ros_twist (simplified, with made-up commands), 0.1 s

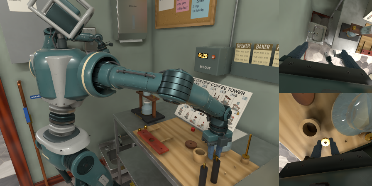R 277 -624 64, 2 0 -100, 77 -64 1, 26. L 511 226 348, 24 -19 -95, -40 -91 8, 110. Base. Camera -385 -722 566, 76 56 -33, 59 -81 -2

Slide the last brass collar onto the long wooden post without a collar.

right_twist: {linear: {x: 0.103, y: 0.190, z: 0.184}, angular: {x: 0.00, y: 0.00, z: 0.00}}
right_gripper: {position: 0.016}
left_twist: {linear: {x: 0.000, y: 0.000, z: 0.000}, angular: {x: 0.00, y: 0.00, z: 0.00}}
left_gripper: {position: 0.110}
cmd_vel: {linear: {x: 0.000, y: 0.000}, angular: {z: 0.00}}
